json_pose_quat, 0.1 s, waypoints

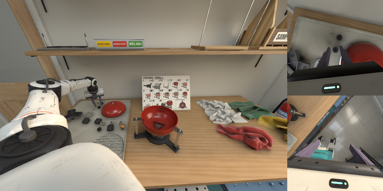R 336 -162 1258, 0 0 -100, 0 -100 0, 128. L 267 855 896, 9 33 -94, 96 -26 0, 40. Base. Head 50 30. Camera 128 69 1382, 56 66 -50, 77 -64 0
{"right": {"position": [0.336, -0.162, 1.258], "rotation": [0.000, 1.000, 0.000, 0.000], "gripper": 0.128}, "left": {"position": [0.267, 0.855, 0.896], "rotation": [0.104, -0.783, -0.598, -0.136], "gripper": 0.040}, "base": [0.000, 0.000, 0.000], "head": [0.873, 0.522]}

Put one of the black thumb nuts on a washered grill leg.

{"right": {"position": [0.335, -0.162, 1.258]}, "left": {"position": [0.267, 0.855, 0.885], "rotation": [0.105, -0.783, -0.597, -0.138]}, "base": [0.001, 0.000, -0.001], "head": [0.864, 0.520]}
